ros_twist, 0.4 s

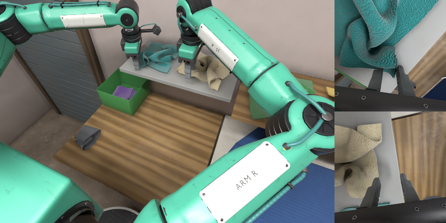R 629 -187 424, 11 -1 -99, -99 0 -11, 39. L 650 48 374, 10 3 -99, -92 -39 -10, 25. Base. Camera 119 -328 808, 60 27 -75, 41 -91 -1

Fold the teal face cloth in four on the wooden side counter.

right_twist: {linear: {x: 0.000, y: 0.000, z: 0.000}, angular: {x: 0.00, y: 0.00, z: 0.00}}
right_gripper: {position: 0.039}
left_twist: {linear: {x: 0.002, y: 0.000, z: 0.000}, angular: {x: -0.01, y: 0.01, z: 0.00}}
left_gripper: {position: 0.017}
cmd_vel: {linear: {x: 0.000, y: 0.000}, angular: {z: 0.000}}
